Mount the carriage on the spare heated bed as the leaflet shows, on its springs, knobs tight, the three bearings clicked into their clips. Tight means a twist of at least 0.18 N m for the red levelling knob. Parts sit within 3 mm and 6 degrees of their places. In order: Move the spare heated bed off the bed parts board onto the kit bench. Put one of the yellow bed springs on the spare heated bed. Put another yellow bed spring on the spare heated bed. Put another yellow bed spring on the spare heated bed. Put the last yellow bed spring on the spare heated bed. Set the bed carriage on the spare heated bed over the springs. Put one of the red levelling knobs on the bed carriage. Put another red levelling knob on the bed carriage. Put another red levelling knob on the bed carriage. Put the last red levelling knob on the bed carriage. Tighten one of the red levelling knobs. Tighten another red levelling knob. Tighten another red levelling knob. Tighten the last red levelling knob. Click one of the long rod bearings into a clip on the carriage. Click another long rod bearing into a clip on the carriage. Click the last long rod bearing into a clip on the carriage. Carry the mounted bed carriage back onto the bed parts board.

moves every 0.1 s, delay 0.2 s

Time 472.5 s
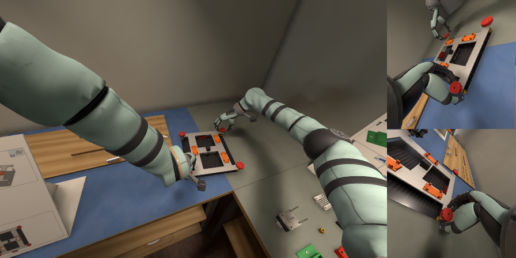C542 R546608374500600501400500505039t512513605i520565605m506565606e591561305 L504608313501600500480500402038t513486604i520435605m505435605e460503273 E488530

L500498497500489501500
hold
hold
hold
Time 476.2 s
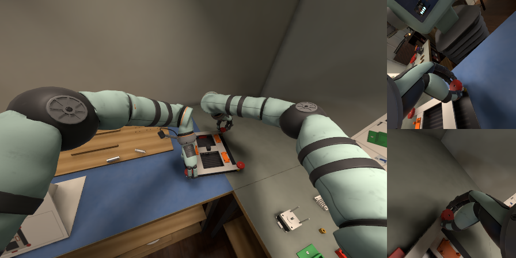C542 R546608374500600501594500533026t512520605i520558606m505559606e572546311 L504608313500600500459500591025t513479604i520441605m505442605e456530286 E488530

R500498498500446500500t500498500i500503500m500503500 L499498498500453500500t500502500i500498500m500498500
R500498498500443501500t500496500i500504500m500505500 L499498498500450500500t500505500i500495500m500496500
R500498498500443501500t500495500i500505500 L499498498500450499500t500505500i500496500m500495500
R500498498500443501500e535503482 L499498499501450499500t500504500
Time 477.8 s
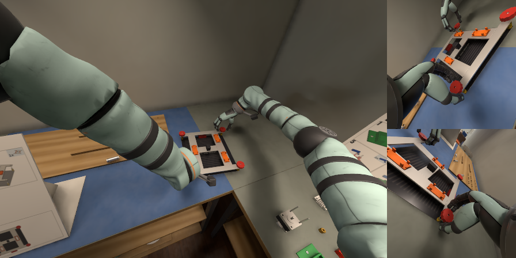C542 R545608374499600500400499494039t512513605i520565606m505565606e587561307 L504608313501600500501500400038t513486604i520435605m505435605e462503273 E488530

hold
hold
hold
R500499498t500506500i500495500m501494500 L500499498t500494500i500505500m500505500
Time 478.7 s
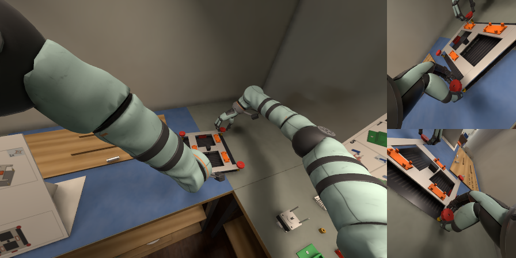C542 R546608374499600500400499494029t512519605i520560606m505560606e586561307 L504608312500600500517500401028t513481605i520440605m505439605e463506274 E488530

R500498498501512500500t501515496i499492498m500492497 L500499498500512500500t501488496i499506498m500506497
R500497498501522500500 L500499499501521500500t501486496i499508498m500507497
R500498498500536500500t502515496i499491498m499491497 L499498499500535499500i499509498m500508498
R499498499500547500500 L499498499500547499500
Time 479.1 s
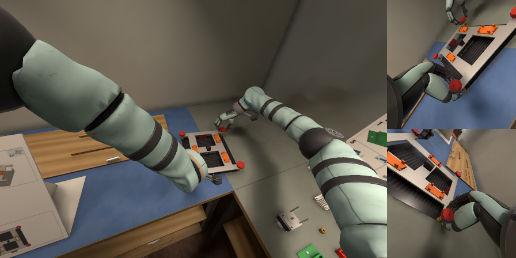C542 R546608373501600500400500509025t512522604i520559605m506559605e591561305 L504608312500600500502500400025t514478604i520441605m505440604e460506275 E488530

R499497498500552500500 L498498499500552500500e456510506
R499497498501553501500 L497498499500553500500t500487496
R499498498501551501500 L498498499500552499500
R499498498501550501500t502514496i499493498m500494498 L499498499500552499500
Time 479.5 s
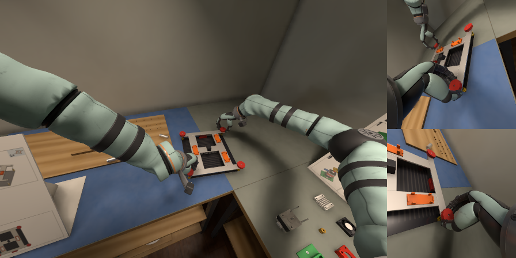C542 R546609374501600499430502572024t512521604i520558605m505557605e604555299 L504608312499600500437499422024t514478604i520441605m505441605e443510279 E488530

R499498499501551500500t501513496 L499498500500552499500e515504503
R498497500501553500500t501513497i499493499 L499498500500553500500
R498497500501554499500 L498499500500553501500
R499497500500553499500t503515496 L499498499500553500500
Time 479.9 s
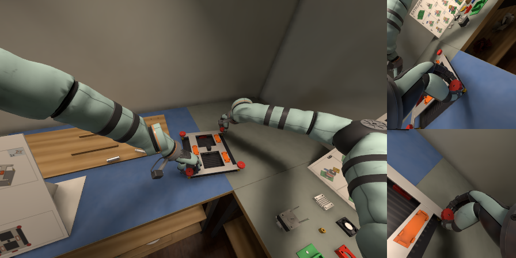C542 R546608373499600499500501600024t512521604i520558605m505557605e602549300 L504608313501600501400501490024t514478604i520442605m505441605e443509279 E488530

R499497499500553499500e454496519 L499498499499553500500e516533514
R498497499500552499500t503513497i500496499m500495499 L499498499500552501500
R498497499500545498500t503512497m500496499 L499499499500544501500e520532509
R499497498500535498500t503511498i500497499 L500498498500534501500e512530508
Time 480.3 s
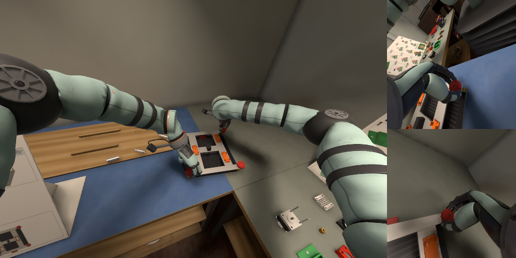C542 R546609374499600500572501569025t512520604i520557605m505557605e588548307 L504608313501600500425500566024t513478604i520442605m505441605e450520283 E488530

R499497498500520499500t503510498m500497499 L500498498500520500500t501486497i499506499
R499497498499507500500t503509498
hold
Rt503510498
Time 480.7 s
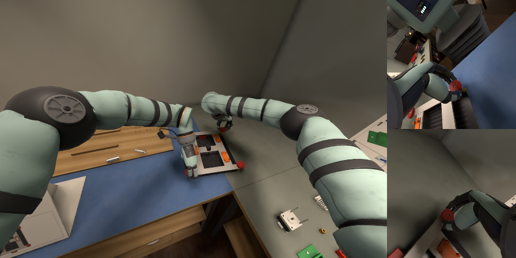C542 R546608374500600501595500532025t512520604i520558605m505557605e574548311 L504608313500600500459500591024t513479604i520442605m505441605e456530286 E488530

Rt502509498 Lt501488497i500505499m500505499
R499497498500499499500t501503500i500499500m500499500 L499498498500499500500t500495499i500502500m500502500
R499497498500495500500t500499500i500501500m500501500 L499498498500495500500t500501500i500499500m500499500e492505502
R500498498500476500500t500499500i500501500m500501500 L499498498500476500500e474500502
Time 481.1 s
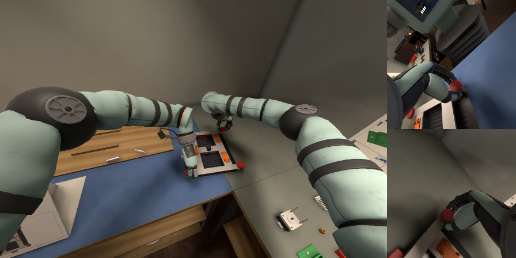C542 R546608374500600500595500532025t512520604i520558605m505557605e573548311 L504608313500600500459500591024t513479604i520442605m505442605e456530286 E488530

R500498499500456500500t500498500i500502500m500502500 L499498498500456500500t500502500i500498500m500498500
R499498498500446500500t499498500i500503500m500503500 L499498498501446500500t500502500i500497500m500498500
R500498497500443500500t499495500i500505500m500506500e545504483 L499498498500442500500t500506500i500495500m500495500
R500498498500443501500t500496500i500505500 L500498498500442499500
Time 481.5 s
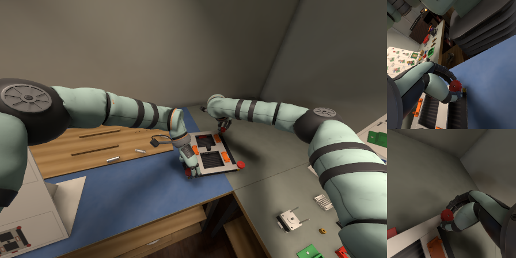C542 R546609374500600500571500571029t513518605i520560605m505559606e582548309 L504609313499600500423499564029t512481604i520440605m505439605e446528286 E488530

R500499499500443501500 L500498499500442499500
R501498499500445501500 L499497499500444499500
R501498499500447501500 L498498499501447499500
R500498499500448501500 L498498499501448500500
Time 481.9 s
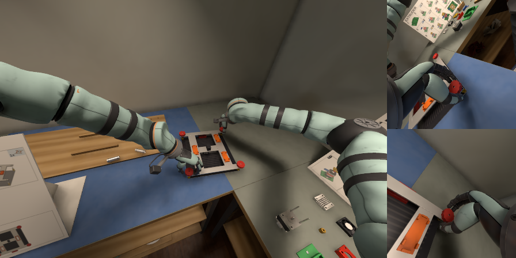C542 R546609374501600499492501600038t512514605i520565605m505565606e600550301 L504608313500600499402500482038t512486604i520436605m505435605e438515281 E488530

R500498500500448501500 L499498499501448501500e543479487
R500497500500447501500 L499499500501447501500
R499497500500445502500 L498499500501444500500e542496491
R498498499500449502500 L498499499501448500500e526506499
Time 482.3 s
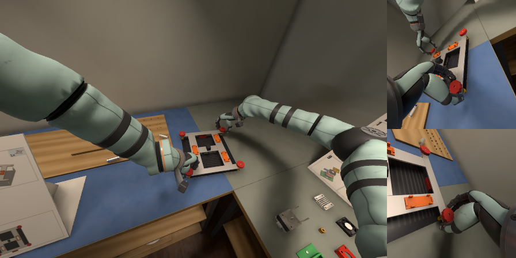C542 R546608374502600500424502565039t512514605i520565605m505565606e604554299 L504608313501600499444500417039t512487604i520435605m505435605e451504275 E488530

R497499498500458501500 L497499498500459501500e516510503
R497498498500471500500 L498499497500477501500
R498498498500487500500 L499499497500492501500e504505502
hold
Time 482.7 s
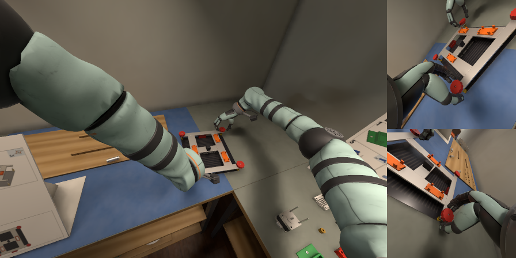C542 R546609374500600501400500500039t512514605i520565605m505565606e590561305 L503608313501600500509500400039t512487604i520435605m505435605e463504273 E488530

R500498497
hold
hold
R500498498t500507500i500495500m500494500 L500499499t500494500i500505500m500505500
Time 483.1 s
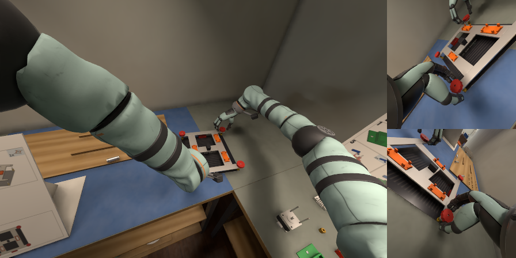C542 R546608374499600501400499494039t512514605i520565605m505565606e586561307 L504608313500600500512500401039t512487604i520435605m505435605e464505273 E488530

L501499499500501500500e495507506
R501498497500501499500i500495500m500494500 Li500505500m500505500e490508508
R500498497500502499500t500504500i500495500m500496500 L500498499500502500500t500496500i500505500m500505500
R500498498500503500500t500503499i499499500m500497499 L499499499500503500500t500499500i500501500m500501500
R500498498500506501500t501509498i499497499m500495498 L500499498501505500500t501494499i500503499m500503499
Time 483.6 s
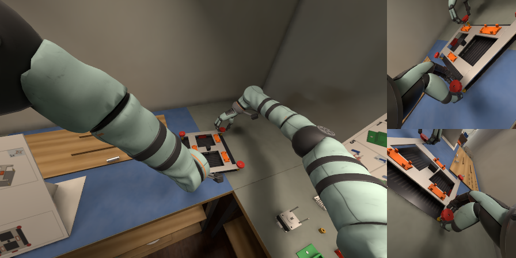C542 R546608374500600500400500495028t512520605i520560605m505561606e587561307 L504608313500600500511500401029t512481604i520440605m505439605e462506275 E488530

R500498498500512500500t501515496i499494499m500492497 L500498498501512500500t501488497i499506498m500505498
R500498498500521500500i499493498 L499498499500522500500t501485496i499507498m500507497
R499498498500535500500t502515496i499492498m500490497 L499499499499535500500
R499498498500547500500 L499498499500546500500t501486496i499508498m500507498
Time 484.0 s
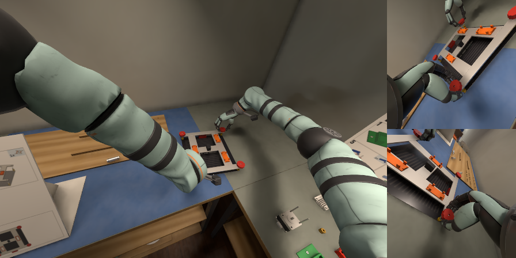C542 R546608374500600500400500505025t512522604i520559605m505560606e591561305 L504608313500600501501501400025t513479604i520442605m505441605e459507276 E488530

R499498498500551500500e524477487 L498498499500551499500
R499497498501550500500t502514496i499494499 L498499499500551499500t500486496
R499498498501550501500 L498499499500551499500
R499498498501550501500t502513497i499495499m499492498 L499498499500551499500
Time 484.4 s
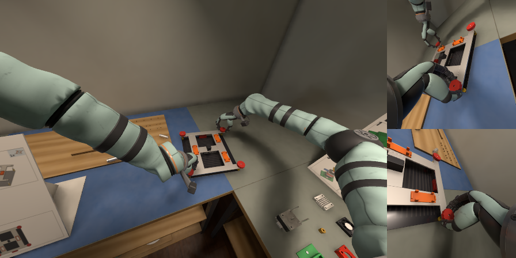C542 R546609374501600499423501564024t512522604i520558605m506559605e603555299 L504608313499600500441500419024t514478604i520442605m505442605e442510279 E488530

R499498498501551500500t502512497 L499498500500552500500e515504503
R498498499501552500500t502511497 L499498500500553500500
R498497500501553500500t502510498i499495499m500493498 L498499499500553501500
R498497500500553499500i499496499 L498499499500553501500
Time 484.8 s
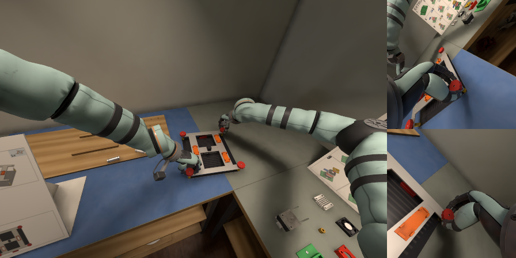C542 R546609374500600499488501599024t512522604i520558605m505559606e602548300 L504608313500600501401501484024t513478604i520442605m505442605e444510279 E488530

R498497499500553499500t502510498e454497520 L498498499500553500500
R498498499500552498500m500495498 L499498499499552500500e522535511
R498497498500545498500t502510497i500497499 L500499499499545501500e520535509
R498497498500536499500t502509498 L499499499500536501500e514531507
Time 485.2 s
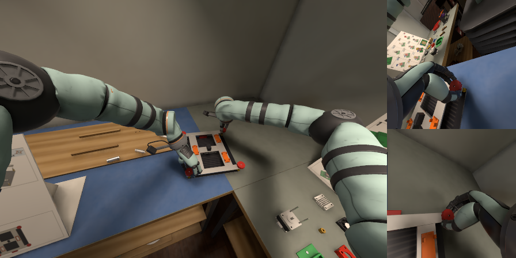C542 R546609374498600500563501577025t512521605i520557605m505558606e588547307 L504608313501600501420500561024t513478604i520442605m505442605e451520283 E488530

R498497498500522499500t502510497 L500498498500522500500
R498497498500509499500t502513497i499495499m500493498 L500498498
Rt503515496i499494499m500491497
R499497498i499493499
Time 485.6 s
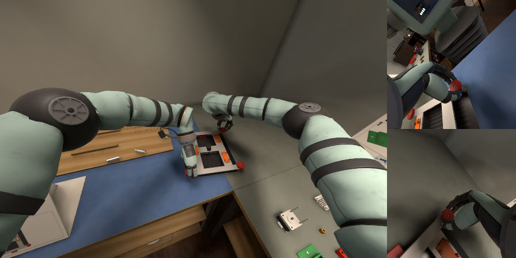C542 R546608373500600500594500534025t512522604i520558605m505559605e574546311 L504608313500600500463500593024t513478604i520442605m505442605e457531286 E488530

Rt502515496
hold
Rt502514496
Rt502512497i499494499m500492498 L499497497
hold
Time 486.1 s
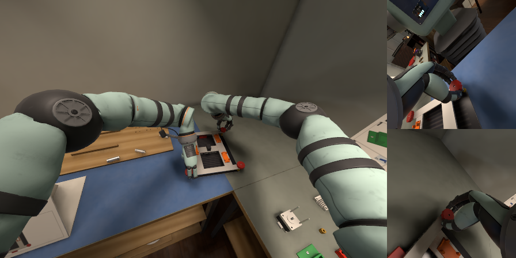C542 R546608373500600500595500533024t513522604i521558605m505559605e573546311 L504608313500600500463500593024t513478604i520442605m505442605e457531286 E488530

Rt501511498i499495499m500493498
Rt501510498
Rt501509498i499496499m500494498
R499497498500499500500t501505499i499498499m500496499 Lt499491498i500504499m500504499
R499497498500498500500t500501500i500499500m500499500 L499498498501499500500t500499500i500501500m500501500e497505502
R500498498500489500500t500499500i500501500m500501500 L499498498501489500500t500501500i500499500m500499500e484505503
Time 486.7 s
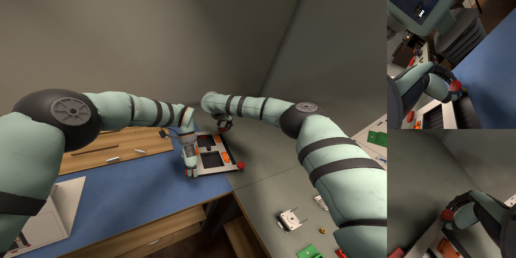C542 R546608373500600500594500533024t512522604i520558605m505559606e573546311 L504608313500600500463500593024t513478604i520442605m505442605e457531286 E488530

R500498499500468500500t500499500i500501500m500502500 L499498498500468500500t500501500i500498500m500498500
R500498498500451500500t500498500i500502500m500502500 L499498498500451500500t500502500i500498500m500498500
R500499498500445500500t499498500i500503500m500503500 L499498498500444500500t500502500i500498500m500498500
R500499498500444501500t499494500i500506500m500505500e543504483 L499497499500442499500t500505500i500496500m500496500
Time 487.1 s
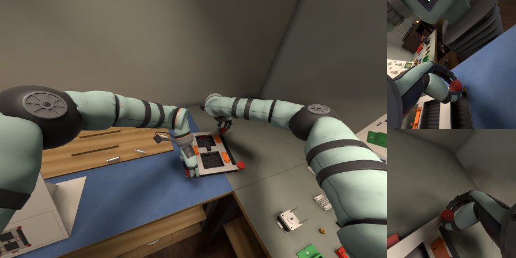C542 R546609374500600500578500562028t513519605i520559605m505561606e579547310 L504609313500600500435499576028t512480604i520440605m505440605e450530287 E488530

R500498498500443501500t500495500i500505500 L500497499500443499500
R500498498500444501500 L499498499500444499500
R501497499501446501500m501500499 L499498499501446499500i500498500m501499500
R501498499501448501500 L499498498501448500500
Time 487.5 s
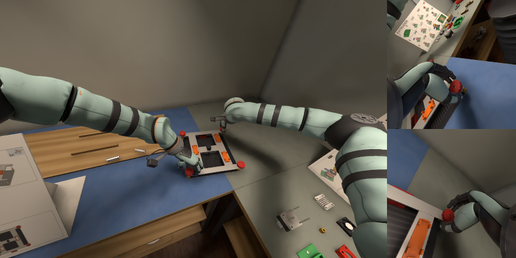C542 R546608373501600499505501600038t512515605i520565606m505565606e598547302 L504608313500600499400500500036t512485604i520436605m505436605e437518282 E488530

R501498500500449501500 L499499499500448500500t500501500e537476488
R501498501500449501500e494526503 L498499500500448500500
R499498500500447501500 L498499500501446501500e548486487
R499499499499446501500i500499500 L498499500501445501500e540497492
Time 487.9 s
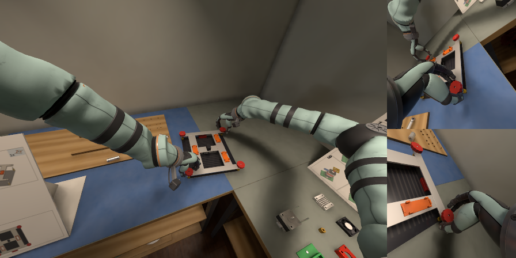C542 R546608374502600500433501574039t513514605i520565606m506565605e604551299 L504608313501600499430500429038t512486604i520435605m506435605e446506277 E488530

R498498499500452501500 L497499498501452501500e526505498
R497498498500462501500 L497500497500462501500e515510503
R498498498500478500500 L498499498500478502500e508509504
R499498498500492500500
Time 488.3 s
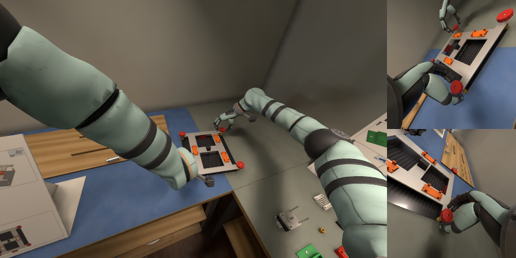C542 R546608374500600501400500508038t513514605i520565606m506565605e593560304 L503608313501600500498500400038t512486604i520435605m506435605e461503273 E488530

L500498498501499501500
hold
L500499498500500500500
R499498498
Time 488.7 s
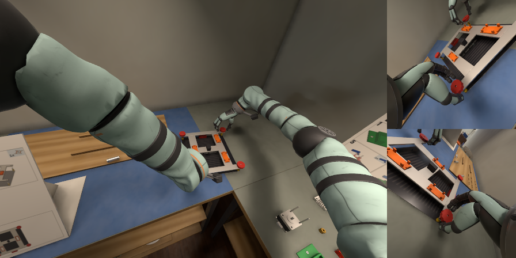C542 R546608374499600501400499495038t513514605i520565606m506565605e587561307 L503608313500600500510500401038t512486604i520435605m506435605e464505273 E488530

hold
hold
hold
R501498498t500505500i500494500m500495500 L500499499t501495500i500504500m500505500e496504504
R501499498500501499500 L501499498e493506506
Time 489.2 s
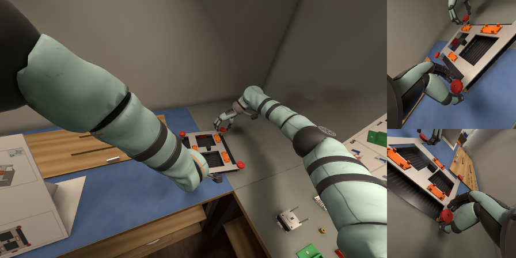C542 R546608374499600500400499495038t513514605i520565606m506565605e587561307 L504608313500600500510500401038t512486604i520435605m506435605e464505273 E488530

R500499498t500505500i500494500m500495500 L501499498500501500500i500505500m500505500e492506506
R500498498500502500500t500505500i499496500m500495500 L499499499500502500500t500496500i500504500m500505500e491506506
R500497498500503500500t500503499m500499499 L499499499500503500500t500497500i500504500m500501500
R500498497500505500500t500508498i499495499m499497499 L500499498500505499500t500501500i499500500m500501499
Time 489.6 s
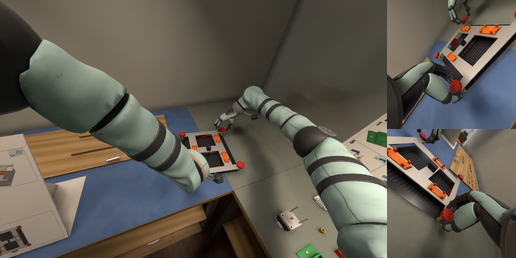C542 R546609374500600500400500496029t513518605i521559606m506560605e587561307 L504608313500600500510500400030t513482604i520439605m506440605e462506275 E488530

R499498497500512500500t501513497i499492498m499494498 L500499498500512499500t500495499i499502500m500503499
R499498498500521500500t502515496i499492497m499493498 L499499499500521500500t501489498i499505499m499506498
R500498499500535500500t502515496i499491498m500492498 L499498499500535500500t501487497i499506499m500507498
R500498499500547500500t502515496i499491498m500492498 L499498499500547500500t500487497i499507499m500508498e456510507
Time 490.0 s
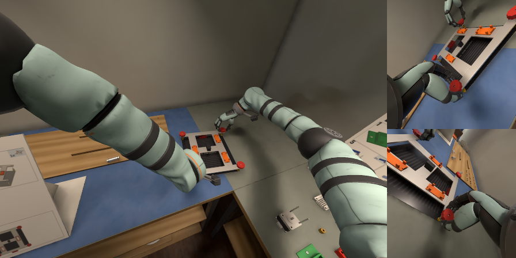C542 R546609373500600500400500507025t512521604i520558606m505559605e591561305 L504608313500600500499500400027t513481604i520440605m506441605e457507276 E488530

R499498498501551500500 L498499499500551500500t500486496i499508498m500508497
R499497498501552500500 L498499499500552499500m500509497
R499498498501552501500 L498498499500553499500
R499498499501552501500t502513497i499493498m500493498 L499498499500553499500e512500501
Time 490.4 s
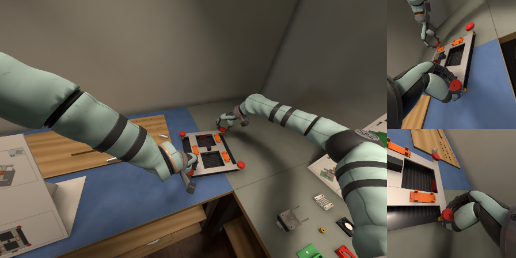C542 R546609374501600500424501565024t512521604i520557605m505559605e604555299 L504608313499600500440499420024t514478604i520441605m505442605e442510279 E488530

R499498499501552500500t503512497m500494498 L499498499500552500500
R498498499501552499500t503511497i499494498 L498499499500552501500
R498497500501553499500t503510498i499495499 L498499499500553500500
R498497500500553499500m500495499 L498498499499552500500
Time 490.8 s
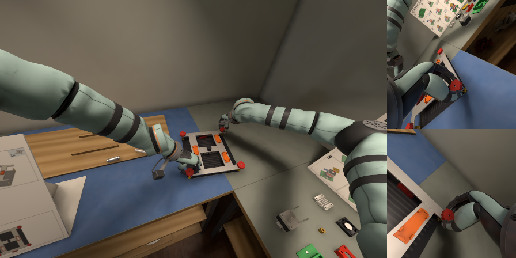C542 R546609373499600499492501600024t512521604i521557605m506559605e602549300 L504608313500600501401500488024t514479604i520442605m505443605e444511279 E488530

R498497499500552499500t502513497i499494499e454498520 L498498499500552501500
R498497499500551499500 L499498499500551501500e523533510
R499497499500544498500t503512497 L500498498499543500500e516534509
R498497499500533498500i499495499 L500499498500532500500e512528507
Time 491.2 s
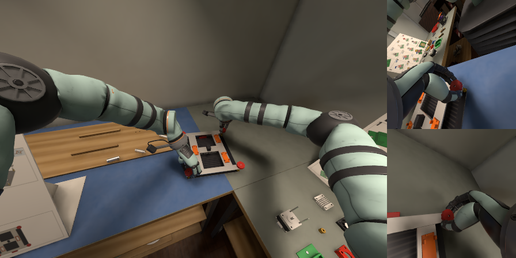C542 R546609374499600500566501575025t512520604i520556605m506558605e587548308 L504608313500600501423500563024t514479604i520442605m505443605e451520284 E488530

R498497498500518499500t504510498i499496499 L500499498500518500500
R499497498m499496498 Lt499485496m500507498
R499497498500501499500t503509499
hold
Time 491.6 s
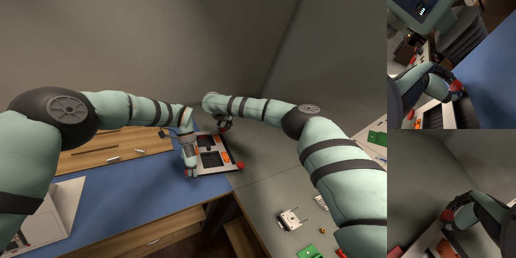C542 R546608373499600500594500535025t512520604i520557606m506558605e574547311 L504608313501600500462500593024t514479604i520442605m505443605e457530286 E488530

Rt502510498 Lt498488497i500505499m500506498
Rt501507498i499496499m500497499 Lt499493499i500503500m500504499
R500498499500499500500t500502500i500499500m500499500 L500498498501499500500t500498500i500501500m500501500e498505502
R500498499500494500500t500499500i500501500m500501500 L499498498501494500500t501500500i499500500m500499500e491505503
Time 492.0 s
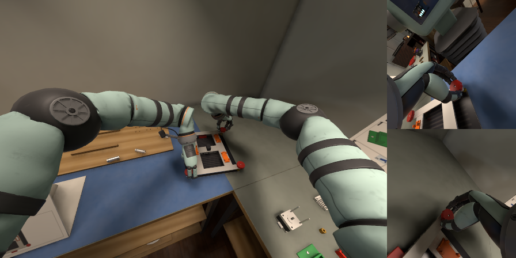C542 R546608373500600500594500534025t513521605i520557606m505558605e573547311 L504608313500600500463500593024t513479604i520442605m505443605e457530286 E488530

R500498498500475500500t500499500 L499499499500474500500t500501500i499499500m500499500
R500498498500455500500t500498500i500502500m500502500 L499499499500454500500t500501500i500498500m500498500
R499498498500446500500t500498500i500502500m500503500 L499498498500445500500t500502500i500498500m500498500
R500498498500444501500t500495500i500507500m500506500e544504483 L499497498500443499500t500505500i500495500m500494500
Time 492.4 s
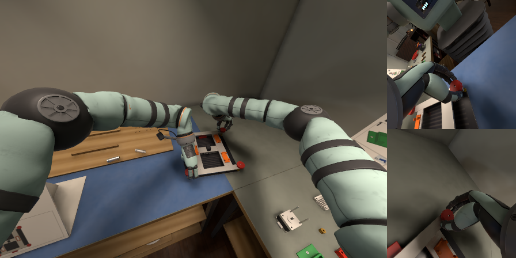C542 R546609374500600500587500550028t513519605i520559606m505559605e578548310 L504609313500600500447500585027t513481604i520441605m505441605e451530286 E488530

R500498498500443501500i500506500m500504500 L499497499500443499500i500496500
R500498498500443501500 L499498499500443499500i500497500
R500498499500445501500 L500498498500445499500
R501498499500446501500 L499498499500446499500i500499500
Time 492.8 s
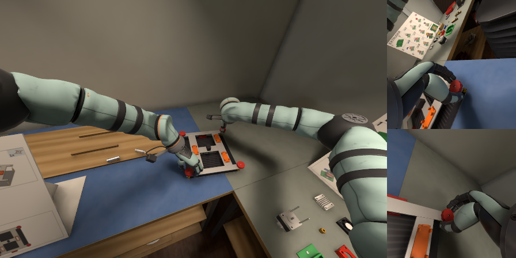C542 R546608373501600499521501598037t513515605i520564606m505564605e597549303 L504608313499600500401499517036t513485604i520437605m505436606e438519283 E488530

R501498499500447501500i500500499 L498498499501447500500
R500498500501448502500 L498499499501447501500
R499498500500448502500 L499499500501446501500e550484486
R499498500500446501500 L499498500501445500500e540495491
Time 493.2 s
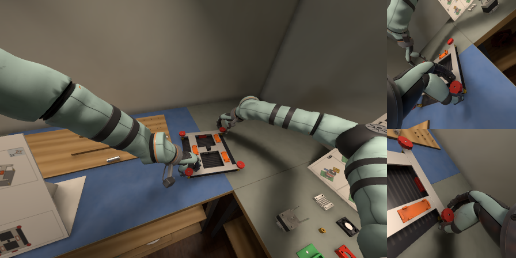C542 R546608373502600499443502582039t513514605i520565606m505565605e605552298 L504608313501600499420500439038t513486604i520435605m505435606e445507277 E488530

R498498499500451501500 L497498499501450501500e526504498
R497498499500460501500 L497500497500460501500e516509503
R498498498500475500500 L498500497500475501500e509509504
R499499497500490500500 L499499497500490501500
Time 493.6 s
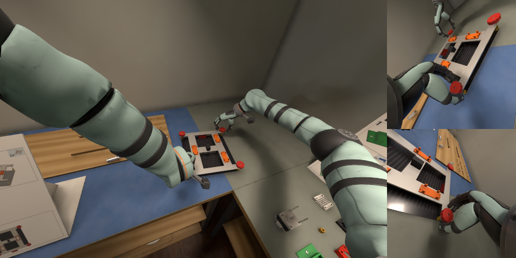C542 R546609374500600500402500519039t513513605i520565605m505565605e594560304 L504608313501600500487500401039t513486604i520435605m505435606e461503273 E488530

hold
hold
hold
hold
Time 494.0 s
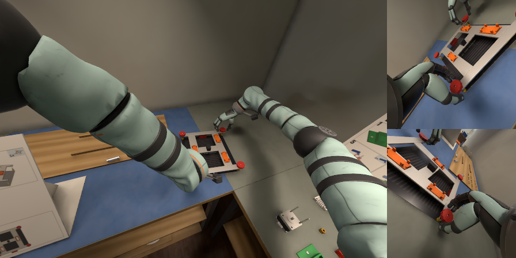C542 R546609374499600500400499496039t513513605i520565605m505565605e587561307 L504608313500600500510500400039t513486604i520435605m505435606e464505274 E488530

L498499500
L498499500
L499499500
hold
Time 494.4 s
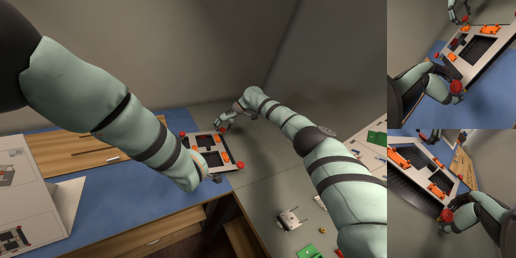C542 R546609374499600500400499496039t513513605i520565605m505565605e587561307 L503608313500600500510500400039t513486604i520435605m505435606e463505274 E488530

hold
R500497497t500502499i500499500m500499500 L500499498t500499500i500501500m500502500
Rt500506499i500495500m500495500 L501499497t500495500i500505500m500506500
R500498498500501499500t499505500 L500498497500501500500
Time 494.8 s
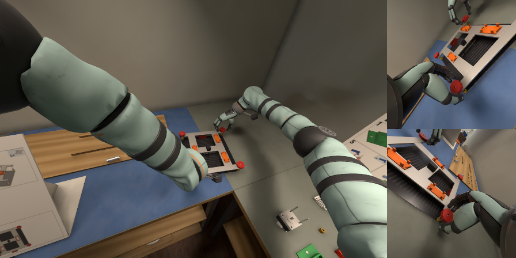C542 R546609374500600500400500496039t513513605i520565605m505565605e587561307 L503609313500600500510500400039t513486604i520435605m505435606e463505274 E488530

R500498498500502499500t499504500m500495500 L499498498500502500500t500495500i500505500m500506500
R499498498500503500500t500503500i500496500m500496500 L499498499500503500500t500496500i500505500m500504500
R499498498500505500500t500504500m501500500 L500499499500505500500t500500499i500501500m500501500
R500498498500512500500t500501500i500499500m501500500 L500499499501512500500t500496499i500503499m500503498
